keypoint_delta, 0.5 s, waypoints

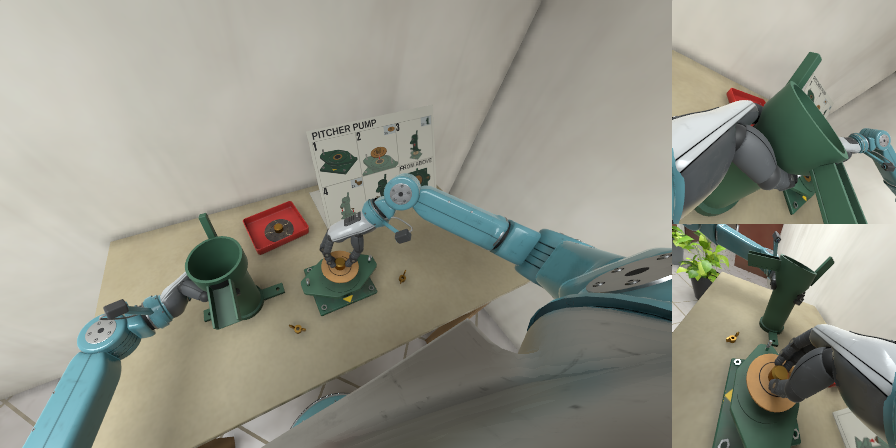R 12 507 304, -9 96 -27, -99 -6 10, 21, tips 15 30 124, 23 65 125, 6 66 125. L -210 464 245, 99 3 11, 11 -17 -98, 58, tips 4 -13 122, 23 -86 124, 7 -86 125. Base. Head -28 50. Camera 611, 0 77 64, 100 0 0

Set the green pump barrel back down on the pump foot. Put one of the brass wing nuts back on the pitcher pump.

R502527493486502510515504507t501511497i499495499m500493498 L502499498498507514501501484t511461491i499522499m499521495 B500500500
